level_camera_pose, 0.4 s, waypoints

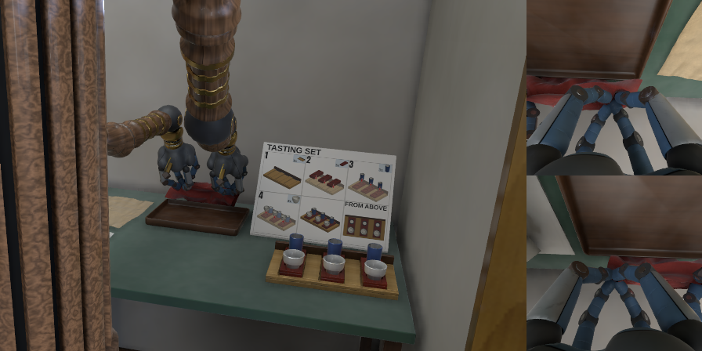R -77 530 1604, 9 88 47, -62 -32 72, 6, tips 0 -15 174, 10 -4 172, 0 11 173, -10 1 172. L -247 529 1635, 9 88 47, -78 35 -52, 13, tips 0 16 176, 19 -1 174, 1 -17 172, 0 -2 177. Base. Camera 617, 2 28 96, 100 -6 0
R481632651509588547438468572006t500500500i500500500m500500500r500500500 L438632659509588547422535448013t500500500i500500500m500500500r500500500 B500500500

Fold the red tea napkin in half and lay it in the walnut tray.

R480635645508590543438470573000t500517489i477504482m501475482r525499482 L438635653508590544422533447000t500479485i470501481m499523485r534502470
